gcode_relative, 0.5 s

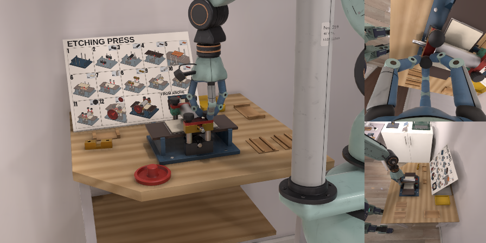R 358 212 123, 0 -1 -100, 98 -21 0, 21, tips 0 -18 145, 19 8 146, -13 9 145. Base. Camera -558 561 482, 89 -27 -36, -30 -95 -2

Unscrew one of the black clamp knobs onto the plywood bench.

G91 G1 X-0.2 Y0.0 Z0.5 A0.4 B0.1 C61.1 S5.5
